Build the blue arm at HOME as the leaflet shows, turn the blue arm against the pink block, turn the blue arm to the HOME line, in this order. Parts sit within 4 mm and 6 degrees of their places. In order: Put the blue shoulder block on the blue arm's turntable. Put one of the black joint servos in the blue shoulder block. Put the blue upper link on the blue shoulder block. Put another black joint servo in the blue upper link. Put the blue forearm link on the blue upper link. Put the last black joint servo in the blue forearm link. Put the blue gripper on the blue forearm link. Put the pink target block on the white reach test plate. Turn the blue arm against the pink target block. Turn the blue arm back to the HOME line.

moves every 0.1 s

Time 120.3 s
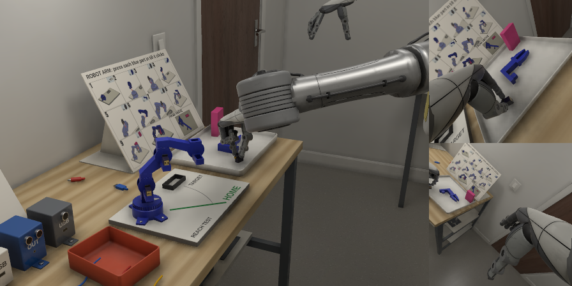C521 R600562664499600500402499520104t509490633i525612635m506613635r489613631e710519672 L517628563503600498574497433005t516468634i518442635m507451568r489453560e528561458

Lt499503500i499497500
Lt499507500i499490500m500501503r500501503
Lt499508500i499486500m500500505r500501506
Lt499505500i499489500m500501508
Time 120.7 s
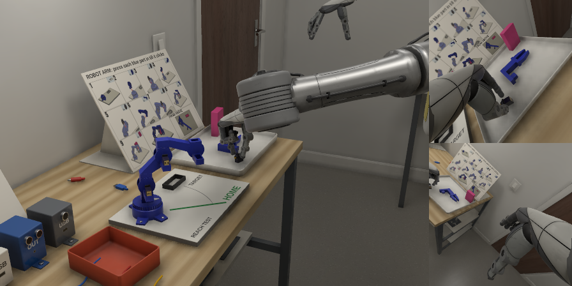C521 R600562664499600500402500520104t509490633i525612635m506613635r489613631e710519672 L517628563503600498574497433014t515473634i517433635m507452570r489454563e528561458

Lt500501500m500501507r500501506
Lt500498500i499498500m500499504r500502505
Lt501497500m500500502r500502504
Lm500500502
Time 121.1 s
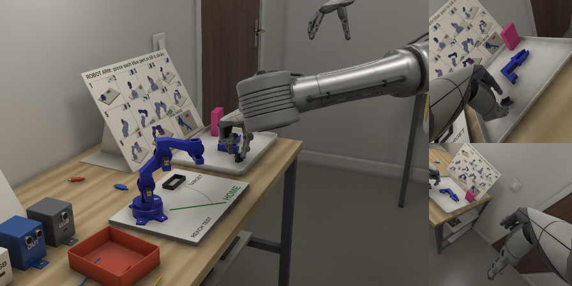C521 R600562664499600500402500520104t509490633i525612635m506613635r489613631e710519672 L517628563503600498574497433017t515473634i516427635m507452577r489456570e528561458

Lm500501504r500500501
Lm499500502r500500501
L501498499m499500502
L502494500501502501500
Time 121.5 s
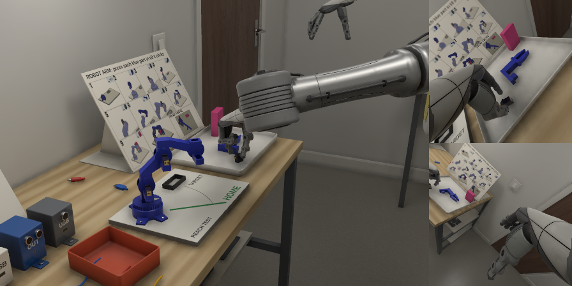C521 R600562664499600500402500520104t509490633i525612635m506613635r489613631e710519672 L517628563503600498574497432016t515472634i516427635m506453580r489456571e528561458

L504490500501503502500m500500501
L506488499501504502500
L506489499501504502500
L504493500
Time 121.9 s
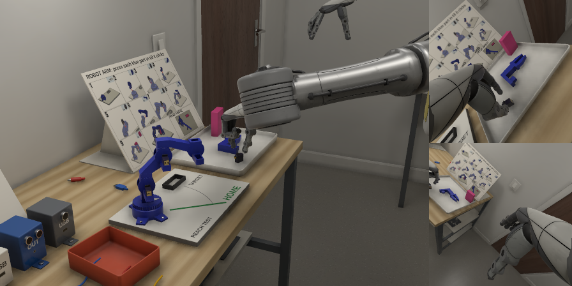C521 R600562664499600500402499520104t509490633i525612635m506613635r489613631e710519672 L519624563500600500570500428016t515472634i516427635m507453580r489456571e528559456

hold
hold
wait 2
L501499498
L500503498
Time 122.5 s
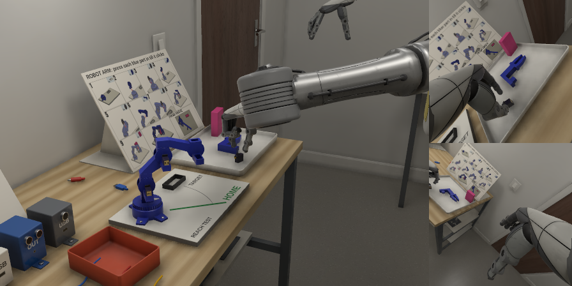C521 R600562664499600500402500520104t509490633i525612635m506613635r489613631e710519672 L519624563500600500570500428016t515472634i516427635m507453580r489456571e528559457

L499511499500498500500
L499515499
L500514499
L501509499
